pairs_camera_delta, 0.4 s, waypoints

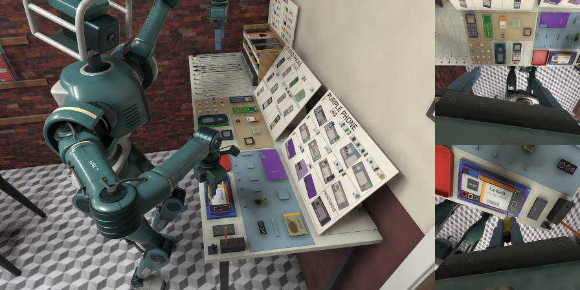R -22 143 878, 2 76 65, 64 49 -59, 13. L 10 -385 1025, 2 76 65, -11 65 -75, 110. Base. Camera 776, -2 -76 -65

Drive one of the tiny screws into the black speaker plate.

R: position x=+0 y=+3 z=+2 rotation rx=+0.7 ry=+27.2 rz=+23.4 grip=-13 | L: position x=+1 y=+0 z=+0 | base forward=-1 left=+0 turn_left=+0.0
